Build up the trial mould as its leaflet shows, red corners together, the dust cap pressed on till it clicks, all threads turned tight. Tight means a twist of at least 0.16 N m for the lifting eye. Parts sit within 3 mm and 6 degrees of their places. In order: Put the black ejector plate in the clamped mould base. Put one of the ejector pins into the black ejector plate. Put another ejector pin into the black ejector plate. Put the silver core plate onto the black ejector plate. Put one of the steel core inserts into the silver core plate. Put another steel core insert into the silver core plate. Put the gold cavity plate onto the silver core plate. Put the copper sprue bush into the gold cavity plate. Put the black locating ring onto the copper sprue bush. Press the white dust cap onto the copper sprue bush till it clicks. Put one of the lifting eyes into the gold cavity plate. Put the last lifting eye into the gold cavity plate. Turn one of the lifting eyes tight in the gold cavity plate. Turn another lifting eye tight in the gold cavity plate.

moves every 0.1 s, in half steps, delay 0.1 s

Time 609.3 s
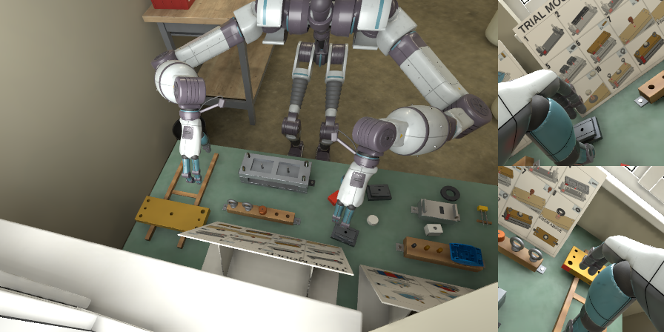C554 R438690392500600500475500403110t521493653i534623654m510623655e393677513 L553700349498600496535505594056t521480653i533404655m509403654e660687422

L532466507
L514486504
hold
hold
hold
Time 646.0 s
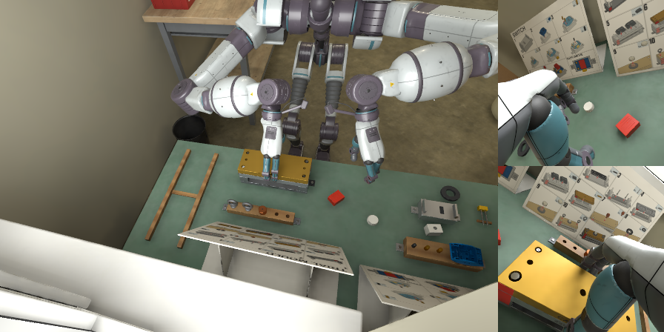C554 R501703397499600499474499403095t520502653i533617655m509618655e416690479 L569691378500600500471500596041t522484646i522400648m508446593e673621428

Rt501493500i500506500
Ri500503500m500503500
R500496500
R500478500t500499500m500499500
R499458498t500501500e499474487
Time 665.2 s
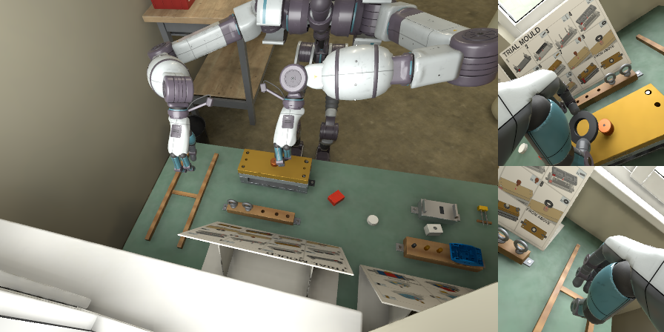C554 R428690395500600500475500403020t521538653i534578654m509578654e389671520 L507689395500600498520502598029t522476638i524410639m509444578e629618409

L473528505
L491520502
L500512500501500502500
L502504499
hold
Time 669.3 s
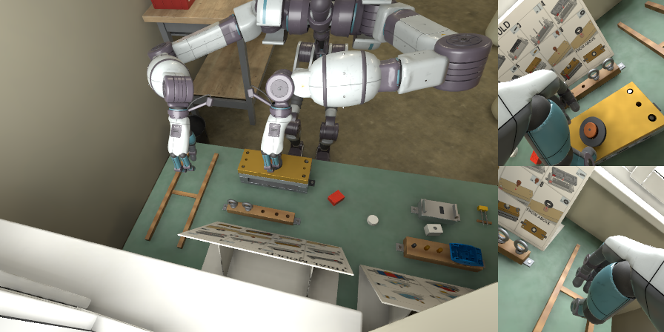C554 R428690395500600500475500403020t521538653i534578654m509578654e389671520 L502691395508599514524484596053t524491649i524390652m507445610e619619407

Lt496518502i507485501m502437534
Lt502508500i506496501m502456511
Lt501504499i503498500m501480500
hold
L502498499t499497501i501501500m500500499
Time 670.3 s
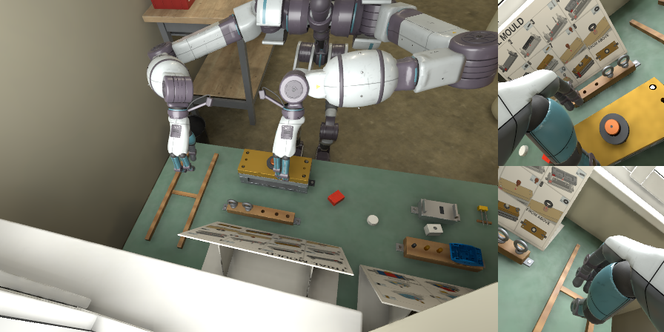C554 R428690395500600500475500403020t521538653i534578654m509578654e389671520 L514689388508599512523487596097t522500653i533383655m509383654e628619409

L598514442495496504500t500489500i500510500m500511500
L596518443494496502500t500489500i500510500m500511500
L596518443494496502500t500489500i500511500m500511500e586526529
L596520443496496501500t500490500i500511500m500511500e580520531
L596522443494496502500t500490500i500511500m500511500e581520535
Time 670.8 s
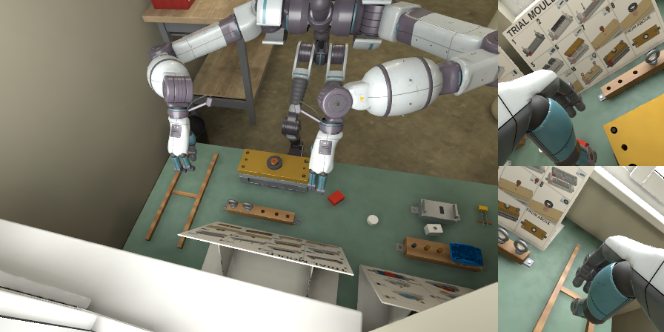C554 R428690395500600500475500403020t521538653i534578654m509578654e389671521 L538693373504600508520491598063t522484653i533400655m509401654e653625415

L596526443494496502500t500492500i500505500m500505500e580528537
L596526443494498502500t500498500i500505500m500504500e571532536
L595526444494498502500t500498500e567530537
L595530444494496502500i500501500e563524538
L590542448494496502500t500494499i500503499m500504499e557528535
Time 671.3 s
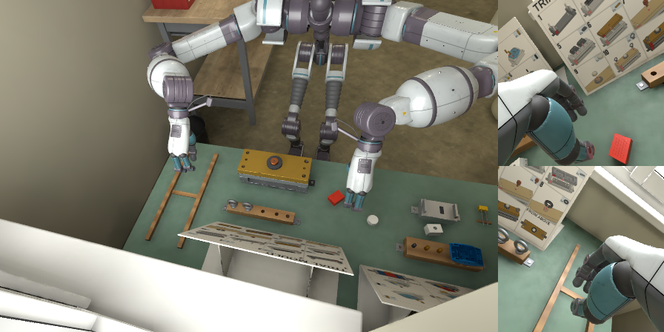C554 R428690395500600500475500403020t521538653i534578654m509578654e389671520 L562699358502600504518496598046t522476653i533409655m509410654e672631424

Re502504499 L581554450494496502500t500498500i501500500m501500500e547534530
L564560461m500499500e537532524
L545554472497498503500i500499501
L524540487t500501500
L509522495
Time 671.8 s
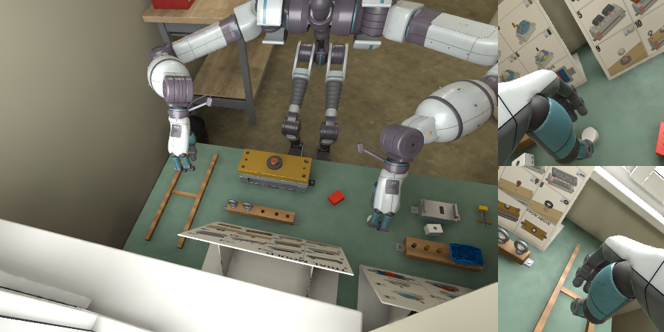C554 R428690395500600500475500403020t521538653i534578654m509578654e390672520 L579713348500600501516499599044t521474653i534409655m509410654e682639431

hold
hold
hold
L501508502
L501518502
L501530502
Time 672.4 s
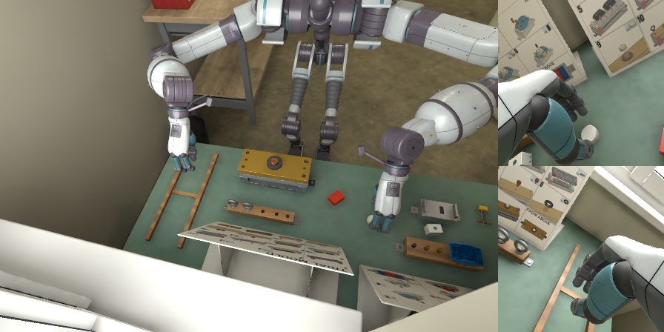C554 R428690395500600500475500403020t521538653i534578654m509578654e390672520 L580714348500600500515500599044t521474653i534410655m509410654e683640431

L500534500t500498500i500503500m500501500
L500528500i500502500
L498516501t500494499i500504499m500502499
L498508501t500499500i500501500m500502500
Lt500498500i500502500m500501500
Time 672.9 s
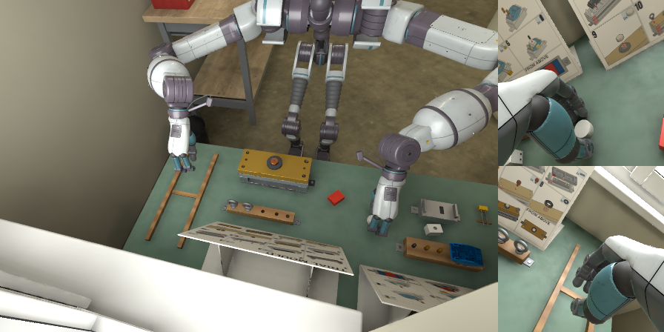C554 R428690395500600500475500403020t521538653i534578654m509578654e390672520 L580721348500600500515500599040t522472653i533412655m509411654e683643431

Lt501495499i500504499m500502500
Lt501492499i500505499m500503499
Li500505499m500503499
Lt500494499m500503500
Lt500495499i500503500
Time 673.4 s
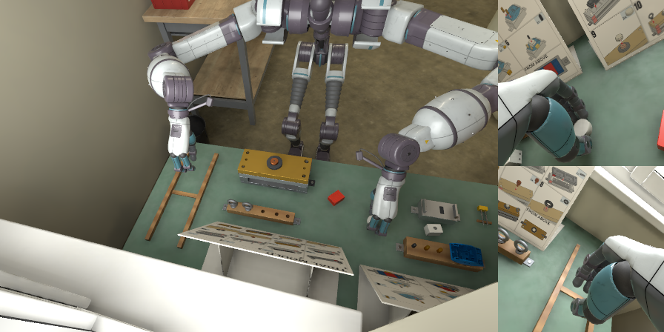C554 R428690395500600500475500403020t521538653i534578654m509578654e390672520 L580721348500600500515500599030t522466652i534417654m509414653e683644431

Lt500495499m500502500
Li499504500m500502500
L500500500t501495499m500503499
L500494500t501494499i499504499e500492500
Re498494501 L500484500i500505499m500502500e500486500
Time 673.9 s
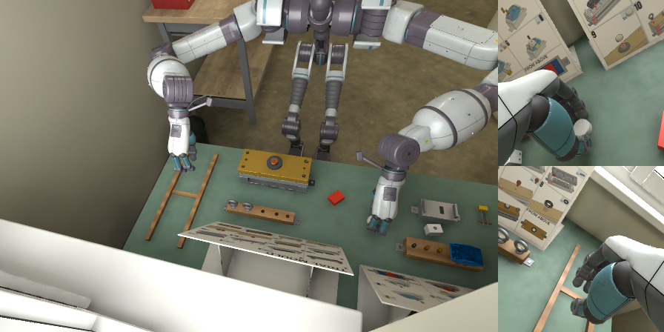C554 R428690395500600500475500403020t521538653i534578654m509578654e390672520 L579721348500600500515500599027t521465652i533418654m509417654e683644431

L490458506e497478500
L478432514500502500500t501493499m500502500e497474500
L460420527m500503499e489470494
L444422536500502500500i499505499e477468486
L428434542499504498500e466466476
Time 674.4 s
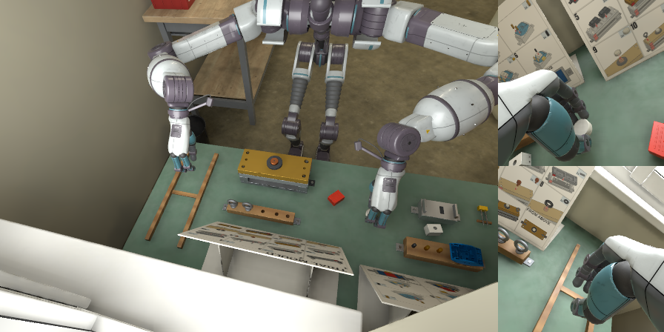C554 R428691395500600500475500403020t521538653i534578654m509578654e389671520 L576710351500600500516500599026t521465653i534419654m509417654e682638430

L419452547e457470471
L414466551502504499500e451472468
L410472555e443476465
L408476556500504500500e440480465
L408478556e434480464
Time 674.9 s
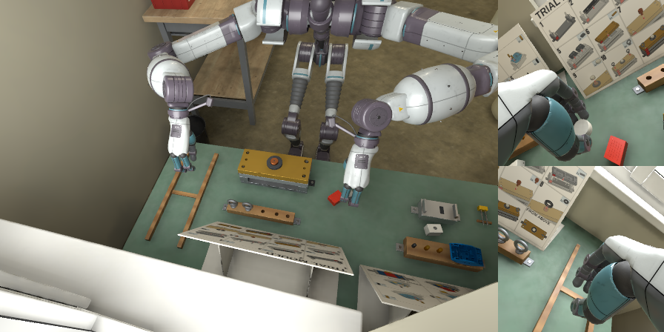C554 R428690395500600500475500403020t521538653i534578654m509578654e389671520 L555697363500600500519500598026t521465653i534419655m509417654e671631423

L408476553500504500500e427474465
L408480556e426474466
L408484556503504500500e421480468
L408484556e421480470
L407484554500504500500t502492499i499506499e414480471
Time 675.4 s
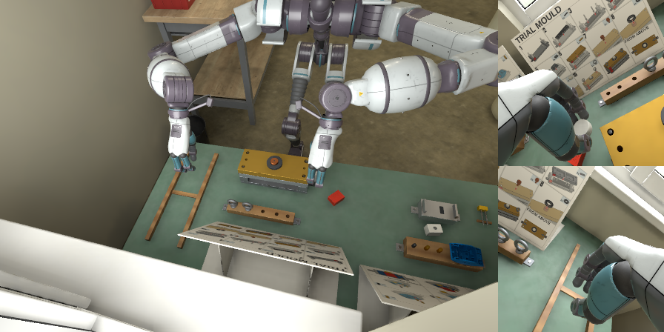C554 R428691395500600500475500403020t521538653i534578654m509578654e389671520 L532692377500600500521500598026t521465653i534419655m509417654e653625415

L407488557e408480474
L405490556500504500500e407478478
L410496555
L427506544
L448512532500502500500
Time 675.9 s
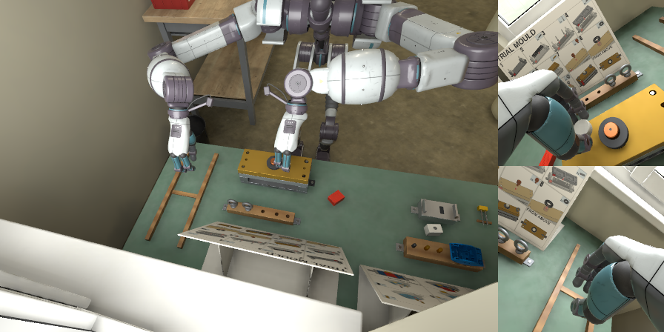C554 R428690395500600500475500403020t521538653i534578654m509578654e389671520 L508689392500600500524500597026t522465653i534419655m509418654e630620409

L475516517
L491510505
L502506499
hold
hold
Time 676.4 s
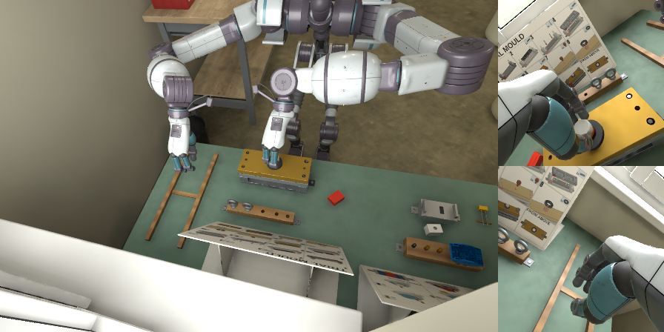C554 R428690395500600500475500403020t521538653i534578654m509578654e389671520 L501692396500600500525500597026t522465653i534419655m509418654e622622407

hold
L497506500503500500500
L497512500
L499514498502500499500e494498500
L500510500e497498500
L500506500e497500500
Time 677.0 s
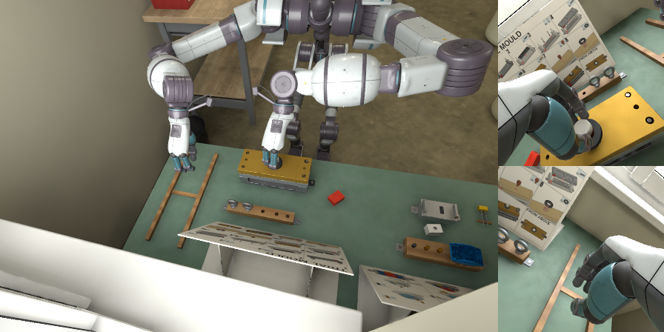C554 R428690395500600500475500403020t521538653i534578654m509578654e389671521 L501694396501600501525499597026t522465653i534419655m509418654e621623407

L501510502
hold
L500506500
hold
hold
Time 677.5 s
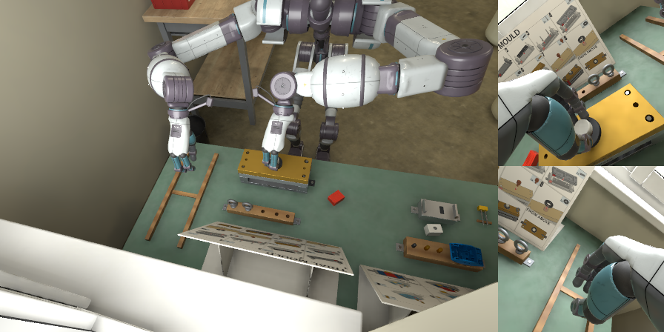C554 R428690395500600500475500403020t521538653i534578654m509578654e389671521 L501695396501600501525499597026t522465653i534419655m509418654e621623407

L500506500t501485496i499509497m500505499
L500510500t502476493i498513496m500509498
L500514500t502475492i498514496
L500518500t503474492i498514496m499510497
L499518498
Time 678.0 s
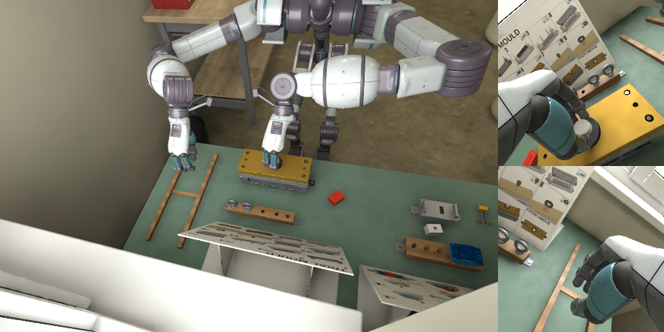C554 R428690395500600500475500403020t521538653i534578654m509578654e389671521 L501695396500600501525499597024t522464653i534420654m509419654e621623407

L500516497t503475492
hold
hold
L500508497
L500502497502500499500t502481494i499511497m500507498
L499502498t501493498i499504499m500502499
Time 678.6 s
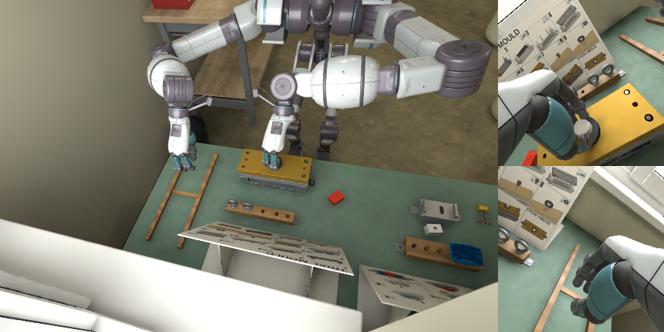C554 R428690395500600500475500403020t521538653i534578654m509578654e389671521 L501696396500600501525499597024t521464653i534420654m508419654e621624407

Lt500501500i500499500m500499500
L500502500
Li500499500m500499500
Lt501500500i500499500m500499500
Lt500502500i500497500m500497500
Lt500506500i500493500m500493500
Lt500507500m500494500
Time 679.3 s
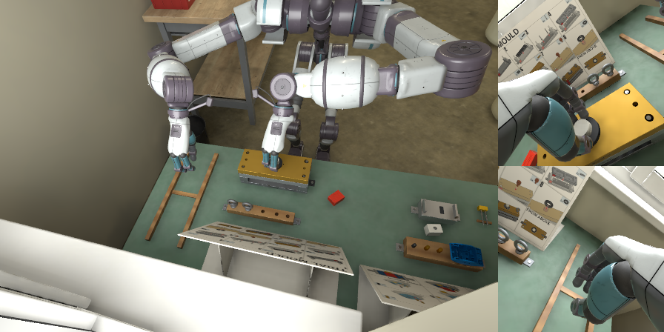C554 R428690395500600500475500403020t521538653i534578654m509578654e389671521 L501696396501600501525499597031t521468653i534417655m508416654e621624407

Lt500504500m501498500
L500496500t500501500i500499500
L500482500
L497466497t500497500i500502500e500476506
L490458485t500494500i500505500m500504500
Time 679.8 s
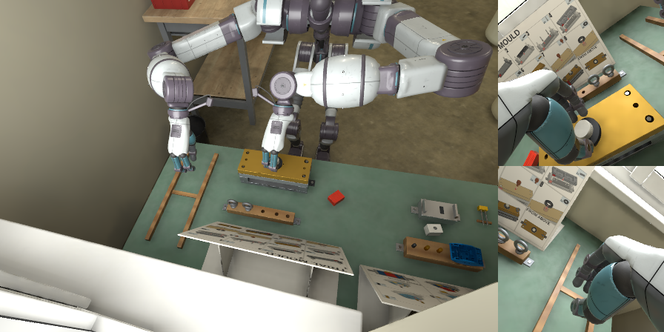C554 R428690395500600500475500403020t521538653i534578654m509578654e389671521 L501694396501600501525499597040t521473653i534412655m509412654e621623407

L477460467498500501500t500491500m500507500
L459476440t500496500i500505500m500504500
L443494419497500500500t500496500i500505500m500504500e449506494
L437514409496500501500t500497500i500505500m500504500e441510493
L435524410t500495499i499502500m500502500
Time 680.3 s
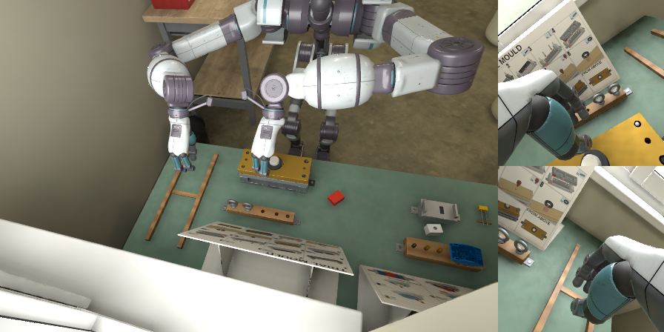C554 R428690395500600500475500403020t521538653i534578654m509578654e389671521 L492687383501600500525499597025t521465653i534419655m509419654e615621407

L438534413t499500500i500501500
L444542417495500504500t500499500i500501500m499500500e440540491
L454546432t501493498i500505499m500504499e454530495
L467542452t501500500i500501500m500501500e465528496
L482530476t500499500i500501500e482522497
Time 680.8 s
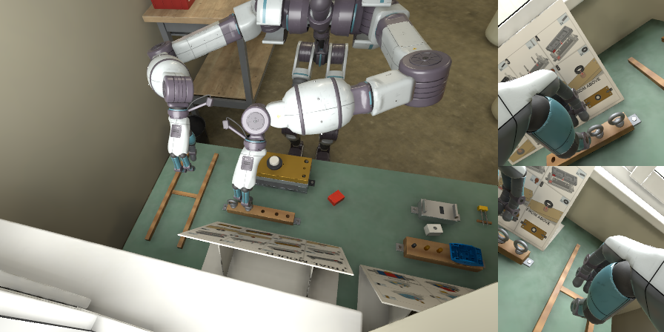C554 R428690395500600500475500403020t521538653i534578654m509578654e389671521 L478697363500600499525501597016t522459652i534424654m509422654e600628405

L495520491t499504501i500498500m500499501
Li500499500
hold
hold
hold
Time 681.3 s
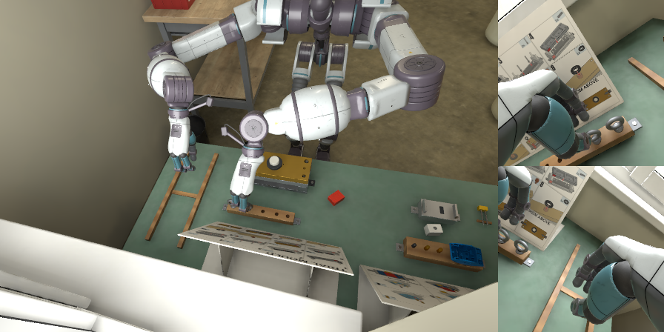C554 R428690395500600500475500403020t521538653i534578654m509578654e389671521 L477700361499600498525502597020t521462653i534422654m509421654e597631405

L502510499500498500500
L502520499500496500500
L500532497
L499536498t500499500i500501500m500502500
L500532500i500501500m500501500
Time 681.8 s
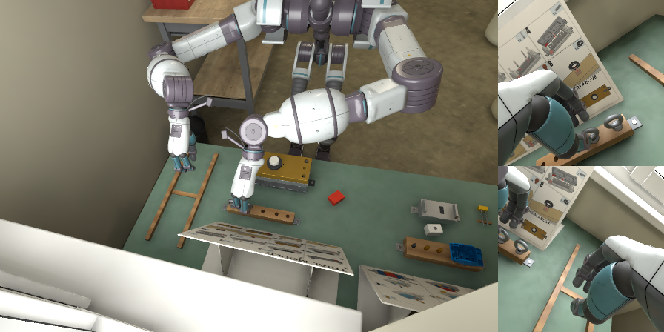C554 R428690395500600500475500403020t521538653i534578654m509578654e389671521 L477704360499600498523502597020t521462653i534422654m509421655e597633404

L500520500t501495499i500502499m500502499
Lt500498500i500502500m500502500
Lt500498500i500501500
Lt500502501i500499501m500500501
Lt500498500i500502500m500503500
Lt500496500i500504500m500505500
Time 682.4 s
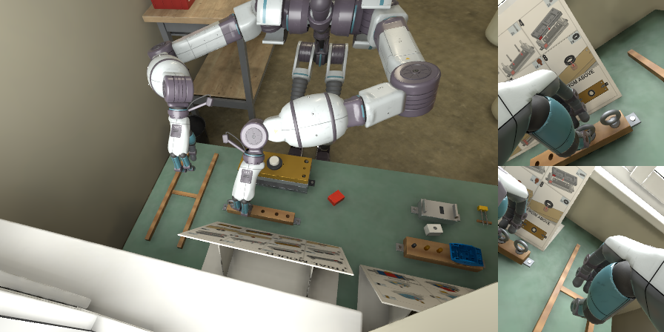C554 R428690395500600500475500403020t521538653i534578654m509578654e389671521 L477708360499600498523503597015t522460653i534424654m509424655e597635404

Li500505500m500506500
Lt500496500i500504500m500505500
Lt500497500i500505500m500506500
Lt500501500i500505500m500501499
Lt500499500i500501500m500502499
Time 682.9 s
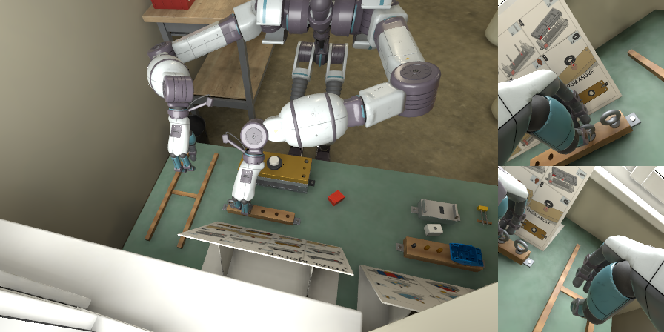C554 R428690395500600500475500403020t521538653i534578654m509578654e389671521 L477708360499600498523503597005t522456653i534429655m509431655e597635404

Lt500493498i499501499m500502498
Lt501489497i499502498m500504498
Lt501489497i499504498m499505498
hold
Lm499505498
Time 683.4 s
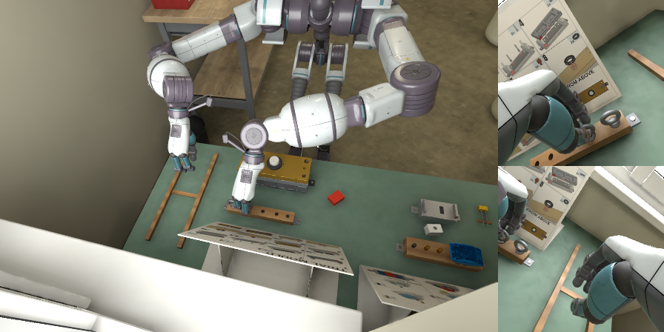C554 R428690395500600500475500403020t521538653i534578654m509578654e389671521 L477708360499600498523503597004t522455653i534430654m509431654e597636404

hold
hold
L500490500e498488501
L500474500e500478503
L500446500e504466505
L504424502
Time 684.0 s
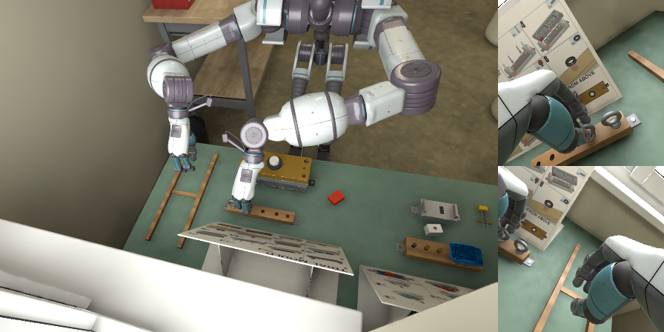C554 R428691395500600500475500403020t521538653i534578654m509578654e389671521 L477706360499600498523502597003t522455653i534430654m509431654e597633404

L514420509
L529426518
L552446529e556462507
L570458538
L582466545500502500500
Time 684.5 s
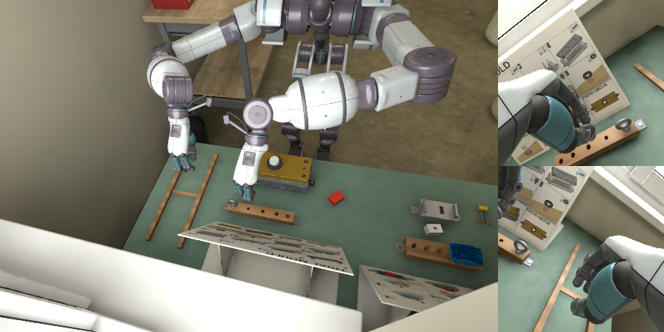C554 R428690395500600500475500403020t521538653i534578654m509578654e389671520 L482688364499600497523503597003t522455653i534430654m509431654e604624405

L586468550
L591468550e589472518
L591470553
L584482548
L579500545
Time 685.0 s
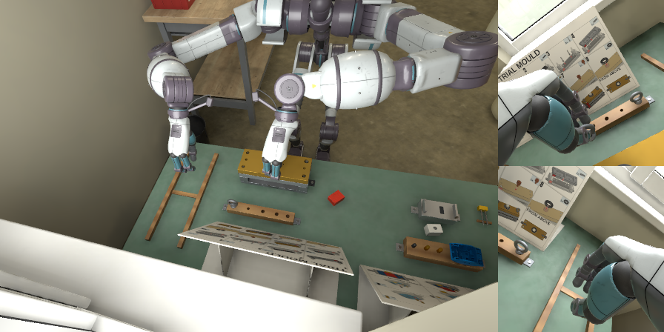C554 R428690395500600500475500403020t521538653i534578654m509578654e389671520 L504680376498600496524504597003t522455653i534430654m509431654e627618409

L581518544e575506519
L583532547t500490497e581508523
L572536541e567516519
L549536529e545518512
L522526513
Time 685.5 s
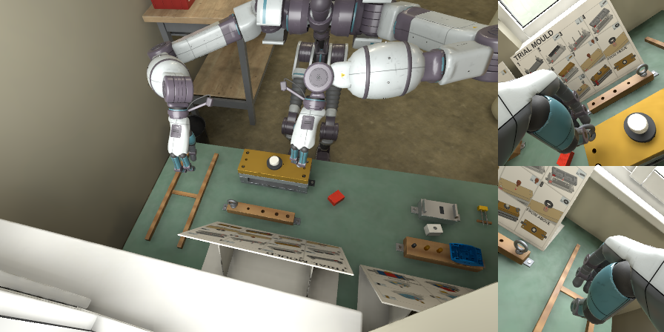C554 R428690395500600500475500403020t521538653i534578654m509578654e389671521 L524684387498600497524504597003t522455653i534430654m509431655e647620414

L505518503
L499506498500502497500
L500502500
hold
hold
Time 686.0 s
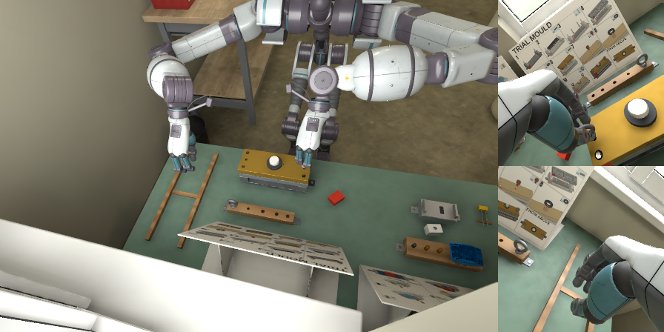C554 R428690395500600500475500403020t521538653i534578654m509578654e389671521 L527688389499600497525503597003t522455653i534430654m509431655e649622414

L497504500502504499500
L497510500500508497500
L497512500500508497500
L500510500
L500510500
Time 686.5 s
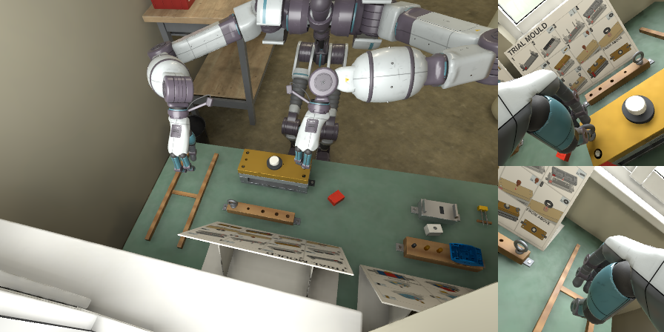C554 R428690395500600500475500403020t521538653i534578654m509578654e389671521 L526689389501600497529502596003t522455653i534430654m509431655e649623414

L500510500
L501506504
L501502507
hold
hold
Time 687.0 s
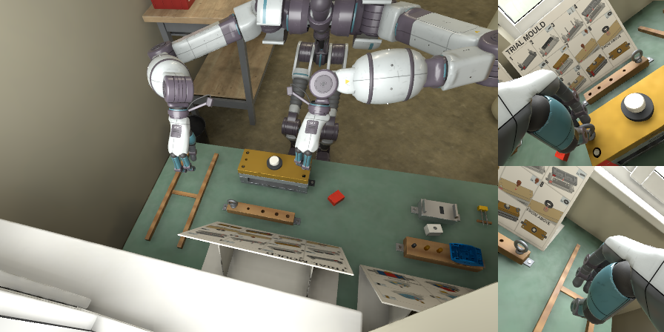C554 R428690395500600500475500403020t521538653i534578654m509578654e389671520 L527691389501600497529503596003t522454653i534429654m509431655e649624414

hold
R532504475
R562510449 Lt500492497i499506498
R581516432498500501500
R578514435498500501500
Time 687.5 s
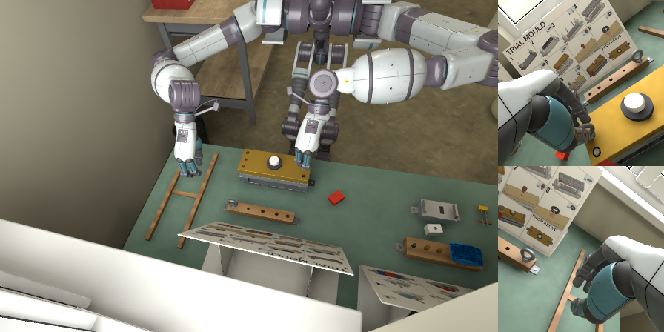C554 R436692388500600500475500403020t521538653i534578654m509578654e392673514 L527691389501600497529503596003t521453653i534429655m509430655e649624414

R578512437497500500500e538516419
R578510437e541510419
R578514435
R575514437496500501500
R560518450
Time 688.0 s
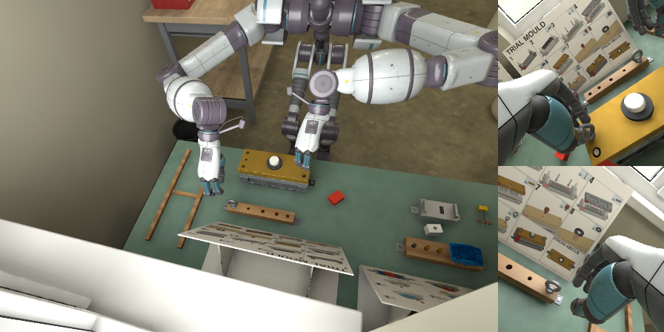C554 R455695371500600499475499403020t521538653i534578654m509578654e402678492 L527691389501600497529503596003t521454652i534429654m509430655e649624414

R541520467
R519518486
R507512496
hold
R498502501
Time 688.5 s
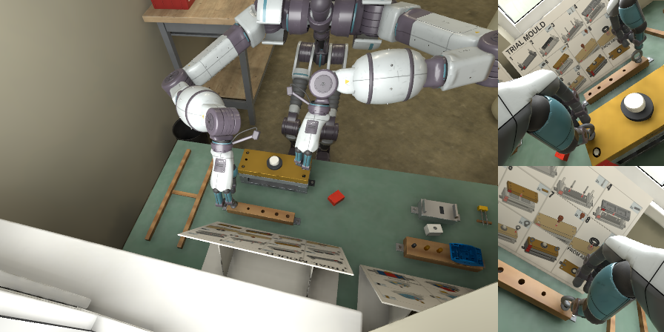C554 R463699365500600498475498403020t521538653i534578654m509578654e408681484 L527691389501600497529503596003t521454652i534429654m509430655e649624414

hold
hold
R500506500
R500516500500498500500
R498530501
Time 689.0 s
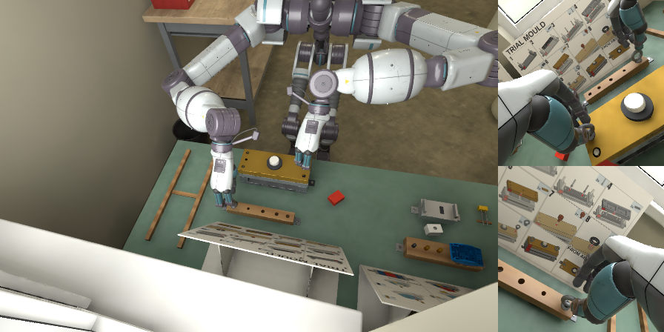C554 R463700365500600497475497403020t521538653i534578654m509578654e408681484 L527691389501600497529503596003t521454652i534429654m509430655e649624414

R498538501t500502500i500499500m500499500e498510510
R500532503i499500500
R500518500t500506499i500498500m500498500
Rt500501500
R500502500t500503500
